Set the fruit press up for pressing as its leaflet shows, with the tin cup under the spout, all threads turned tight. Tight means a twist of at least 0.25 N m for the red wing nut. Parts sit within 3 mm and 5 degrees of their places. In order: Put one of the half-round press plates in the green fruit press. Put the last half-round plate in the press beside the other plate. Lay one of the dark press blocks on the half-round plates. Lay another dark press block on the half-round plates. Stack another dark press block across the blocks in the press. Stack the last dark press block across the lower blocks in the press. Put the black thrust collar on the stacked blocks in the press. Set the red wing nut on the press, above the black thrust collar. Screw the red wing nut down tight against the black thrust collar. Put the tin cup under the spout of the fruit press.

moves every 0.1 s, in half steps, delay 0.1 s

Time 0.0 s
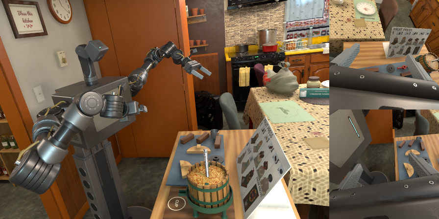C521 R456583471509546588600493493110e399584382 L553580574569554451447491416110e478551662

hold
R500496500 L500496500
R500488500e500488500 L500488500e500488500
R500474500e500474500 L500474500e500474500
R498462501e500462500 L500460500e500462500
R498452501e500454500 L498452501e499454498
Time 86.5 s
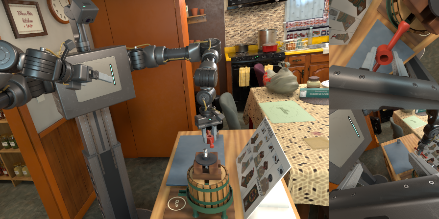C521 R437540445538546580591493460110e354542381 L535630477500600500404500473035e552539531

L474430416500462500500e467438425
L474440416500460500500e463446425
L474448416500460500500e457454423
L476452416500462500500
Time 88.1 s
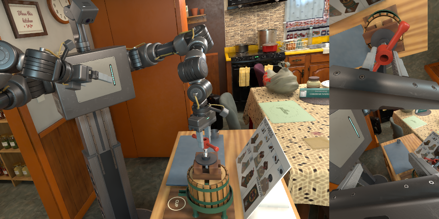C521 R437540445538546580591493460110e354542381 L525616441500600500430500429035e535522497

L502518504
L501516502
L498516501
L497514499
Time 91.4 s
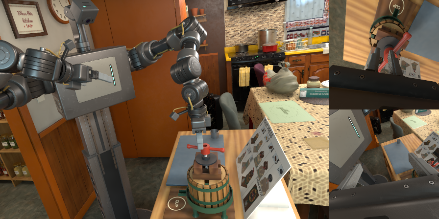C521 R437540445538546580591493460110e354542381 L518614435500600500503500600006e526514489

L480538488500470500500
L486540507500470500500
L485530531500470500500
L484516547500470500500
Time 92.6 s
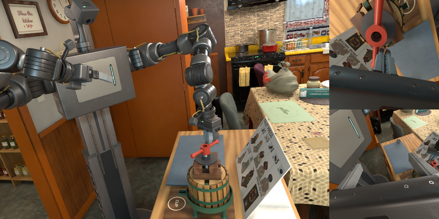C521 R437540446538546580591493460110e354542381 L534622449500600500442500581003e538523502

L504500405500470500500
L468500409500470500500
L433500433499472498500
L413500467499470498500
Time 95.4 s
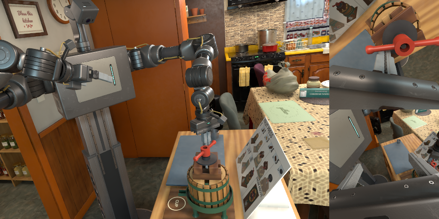C521 R437540446538546580591493460110e354542381 L532624450499600500415499448003e542532505

L524500408502470499500
L486502404499470498500
L446502422499470498500
L420500452499472498500e456498451
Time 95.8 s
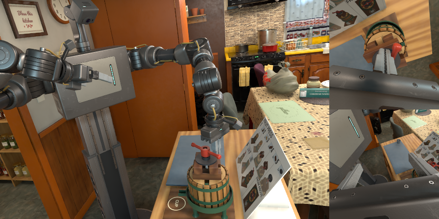C521 R437540445538546580591493460110e354542381 L531625432500600500428500431003e531535490

L409500494499472498500e484488483
L412500530499470498500e506484508
L436500568498470501500e530482536
L468500589499470503500
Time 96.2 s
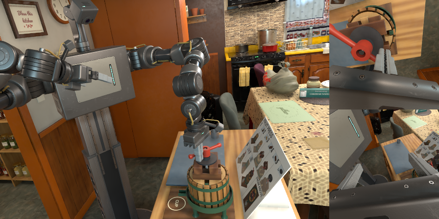C521 R437540445538546580591493460110e354542381 L514625436501600500444500417003e531532490

L512502595501470502500
L547500581501470502500
L580502553501468502500
L592502520500470500500
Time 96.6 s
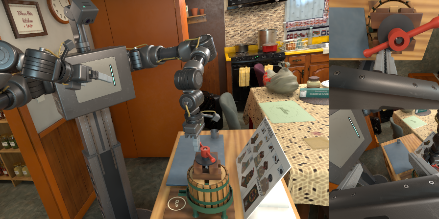C521 R437540445538546580591493460110e354542381 L522625452500600499463499407003e542532505

L579502490502470499500
L557498475502470499500
L526484477500470500500e491488487
L507468492500470500500e497472499
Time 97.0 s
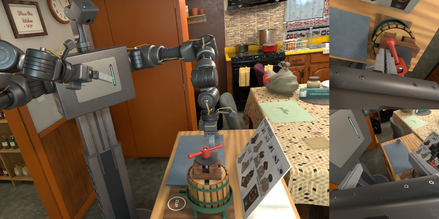C521 R437540445538546580591493460110e354542381 L534624449500600500484500401003e542532505

L491458496499470498500e494460497
L481458490500470500540e491466491
L467472477500470500540e480472474
L458488463500470500540e471480461
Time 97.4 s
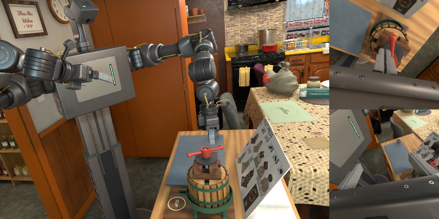C521 R437540446538546580591493460110e354542381 L531617447500600500505500400012e540526503

L461498464500470500540
L471502475500472500529
L485500490500482500500
hold
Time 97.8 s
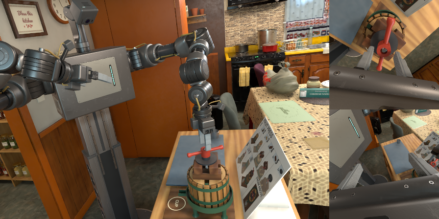C521 R437540445538546580591493460110e354542381 L524617441500600500523500403056e536525497

L501500502
hold
hold
hold
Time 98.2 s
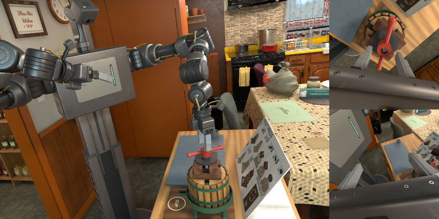C521 R437540445538546580591493460110e354542381 L525617441500600500524500403056e536525497

hold
hold
hold
hold
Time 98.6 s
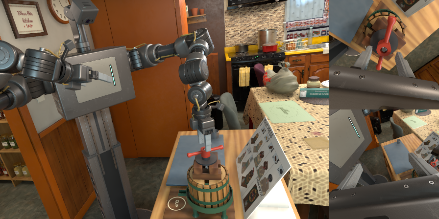C521 R437540445538546580591493460110e354542381 L525617441500600500523500403056e536525497

L501518502500502500500
L501536502500504500500
L501542502
L501536502500502500500
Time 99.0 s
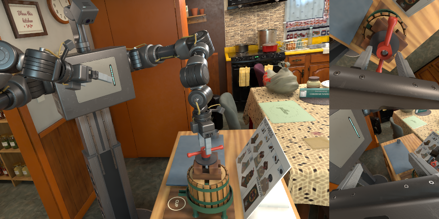C521 R437540445538546580591493460110e354542381 L525622442500600500522500402056e536529497

L501522502
hold
L500500500
L500500500500500500460
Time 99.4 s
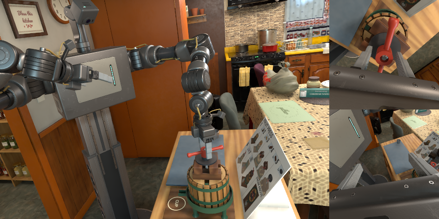C521 R437540445538546580591493460110e354542381 L525625442500600500521500402056e536531496

L500500500500500500460
L500500500500500500460
hold
hold
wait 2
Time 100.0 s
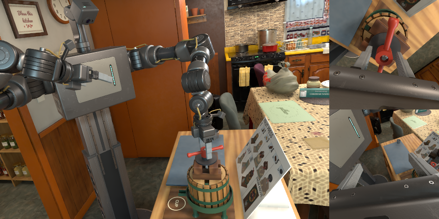C521 R437540445538546580591493460110e354542381 L525625442500600500521500402052e536531496

L498500501500500500460
L500500500500500500462
hold
L498500501500506500500
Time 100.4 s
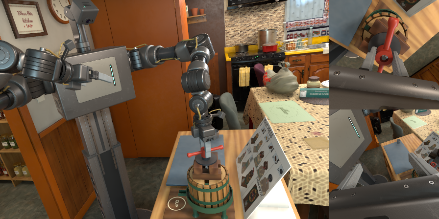C521 R437540445538546580591493460110e354542381 L525625442500600500521500402036e536531496

L498500501500538500500
L498500501500572500500
L498500501500592500500
L498500501500596500500e492478493
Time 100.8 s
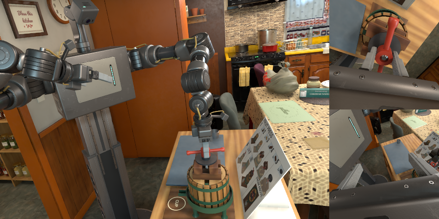C521 R437540445538546580591493460110e354542381 L525625441500600500479500402036e535529496

L499500503500596500500
L499500503500596500500
L499500503499596498500
L499500503499594498500e496492497
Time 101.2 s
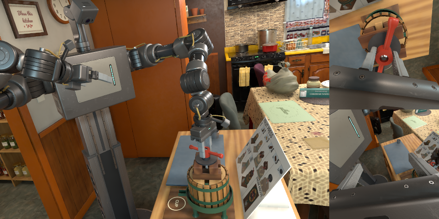C521 R437540445538546580591493460110e354542381 L525625441500600500423500437036e534525495

L499500503500596500500
L501500502500594500500e499502498
L501500502500582500500
L501500502500568500500
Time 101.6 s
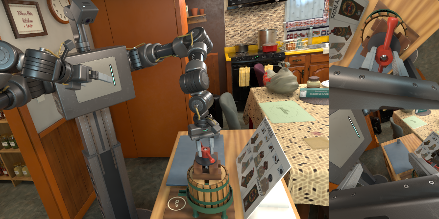C521 R437540445538546580591493460110e354542381 L525625442500600500400500496036e533524494

L501500502500552500500e501498502
L501500502500536500500e507512505
L501500502500520500500
L500500500500510500500
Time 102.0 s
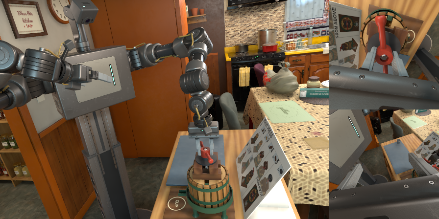C521 R437540445538546580591493460110e354541381 L525625442500600500402500522036e534525495

hold
hold
L500500500500532500500
L500500500500560500500
L500500500500570500500e501500502
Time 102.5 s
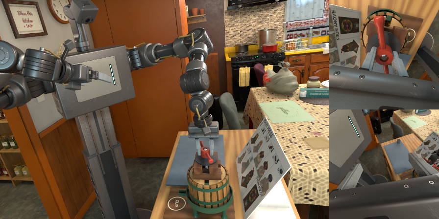C521 R437540445538546580591493460110e354542381 L525626442500600500406500534037e533524494

L501500502500564500500
L501500502500550500500
L500500500500536500500
L501500502500522500500
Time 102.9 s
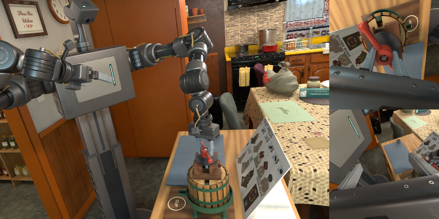C521 R437540445538546580591493460110e354542381 L525626442500600500426500567035e533524494

L501500502500514500500
hold
hold
L501500502500510500520
hold
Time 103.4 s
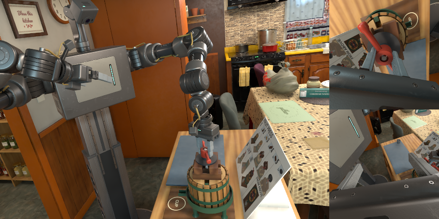C521 R437540445538546580591493460110e354542381 L525626442500600500429500570035e533524494

L501500502500508500500
hold
L500498500
L499498498
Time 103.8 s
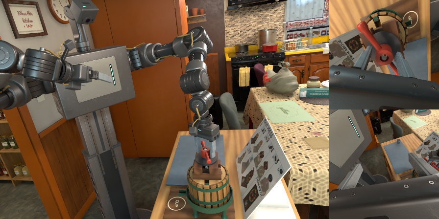C521 R437540445538546580591493460110e354542381 L525626442500600500431500572055e533524494

L499488498500500500500
L500470500500496500500
L503456514498492501528
L507452539496486502500
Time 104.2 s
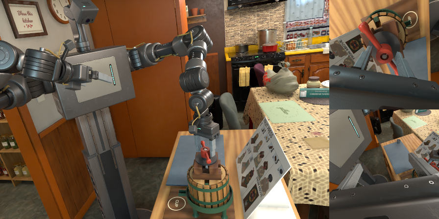C521 R437540445538546580591493460110e354542381 L525622442500600500430500571055e534520496

L512464566495478503500
L517486588496470505500
L521504600494464505500
L520512598492462506500
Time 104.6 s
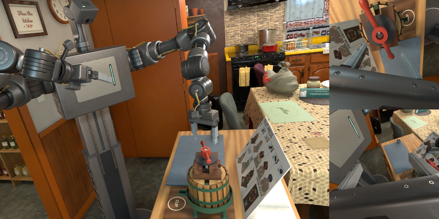C521 R437540445538546580591493460110e354542381 L527616453498600497421501561083e541517508

L518514590492462506500
L516516586493462504500
L514516583493462504500
L515516580490464503500
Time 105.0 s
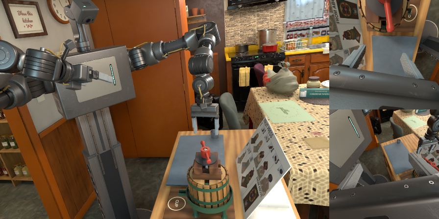C521 R437540445538546580591493460110e354542381 L531619475497599489406501534083e552522536

L516518578490464503500e517538606
L518520577492462502500e511538603
L517520575492462502500
L516520573491462500500
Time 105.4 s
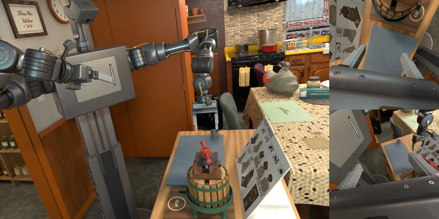C521 R437540445538546580591493460110e354542381 L535623491499598482400500508083e554529558

L515520571490462498500
L517520570492464497500
L517522570492464497500
L517522570492462497500
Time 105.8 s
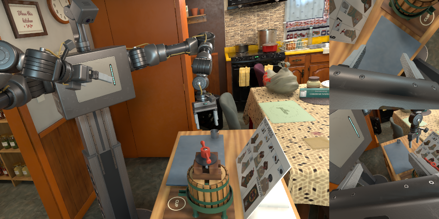C521 R437540445538546580591493460110e354542381 L538626503505597476401501484083e553534573

L518524572492462497500
L517524570491462496500
L518526572491462496500
L518526572491462496500
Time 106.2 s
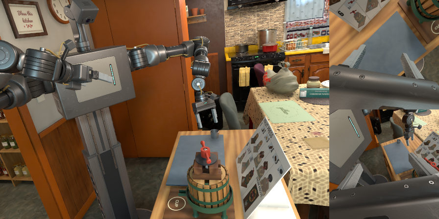C521 R437540445538546580591493460110e354542381 L541631518513595473409501458083e547540591

L518528572493464495500
L518528572495464494500
L519530574494462492500
L519532576492462493500e456496557
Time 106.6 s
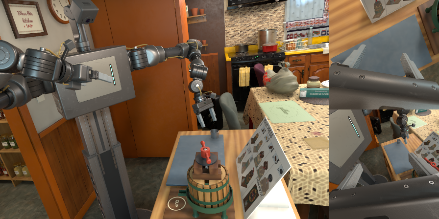C521 R437540445538546580591493460110e354542381 L546638535526593473426501433083e536544610

L519534578494462492500e464488548
L520534582495464491500e470484534
L520536585495462491500e477484526
L521540586495462491500e493484508
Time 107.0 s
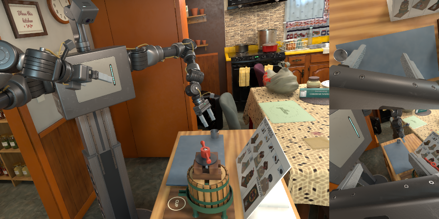C521 R437540445538546580591493460110e354542381 L550645551537590478446501416083e529541618

L521542591495462491500e508486494
Re499498498 L523546594495464491500e518492479
L524550598497464490500e525506474
L523552596497464490500e529524469
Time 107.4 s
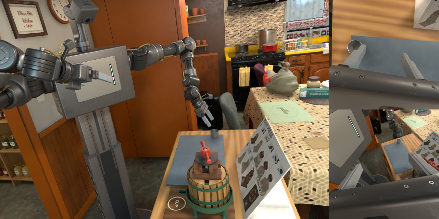C521 R437540445538546580591493460110e354542381 L554654571547587487471501404083e532539615

L521552588498468492500e524532469
L519552574499476494500
L517548550500486496500
L513540529501492497500
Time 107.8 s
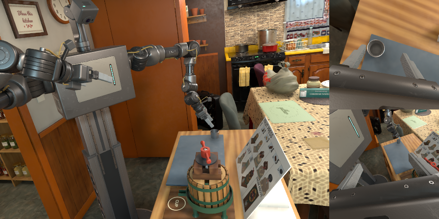C521 R437540445538546580591493460110e354542381 L558665587554584496491501400083e536546609

L508528511501496497500
hold
hold
hold
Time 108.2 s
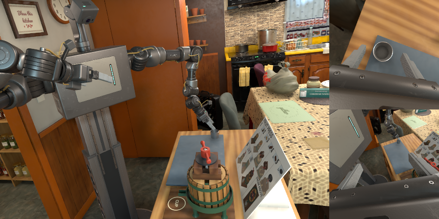C521 R437540445538546580591493460110e354542381 L560670590555584497493501400083e538550606

hold
L506518499498498501500
L511538499
L515554499498498501500e508546476
